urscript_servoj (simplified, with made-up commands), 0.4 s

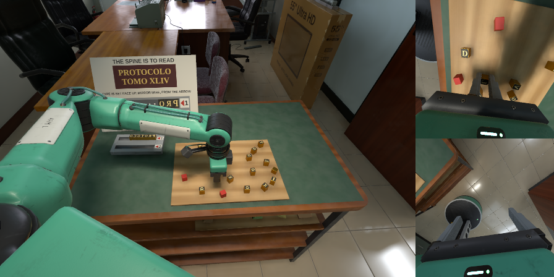R joints 154 79 -131 123 -69 103 -138, 404 -414 324, 0 0 -100, 0 -100 0, 110. L joints 75 45 -92 115 75 -83 9, 495 174 32, 0 0 -100, 89 46 0, 17. Torso joints 558. Base. Head 25 45. Camera 128 33 602, 64 30 -71, 42 -91 0
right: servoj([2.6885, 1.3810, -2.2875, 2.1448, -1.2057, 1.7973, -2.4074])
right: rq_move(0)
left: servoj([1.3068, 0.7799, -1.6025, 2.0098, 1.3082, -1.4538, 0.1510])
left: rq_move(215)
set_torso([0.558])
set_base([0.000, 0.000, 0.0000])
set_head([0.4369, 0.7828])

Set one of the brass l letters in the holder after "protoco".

right: servoj([2.6880, 1.3815, -2.2880, 2.1461, -1.2066, 1.7965, -2.4068])
left: servoj([1.3582, 0.8137, -1.5858, 2.0367, 1.3647, -1.4835, 0.1357])
left: rq_move(229)
